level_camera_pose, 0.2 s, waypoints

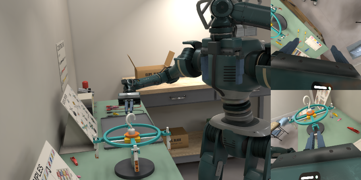R -63 445 1440, -4 38 -92, -100 0 4, 11. L 248 204 937, 0 100 0, 63 0 -77, 110. Base. Camera 1476, -2 23 97, 100 7 0
R484611610496538408400500504011 L562551484500600500563500423110 B500500500

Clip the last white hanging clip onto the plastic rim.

R485611605502531405400499497000
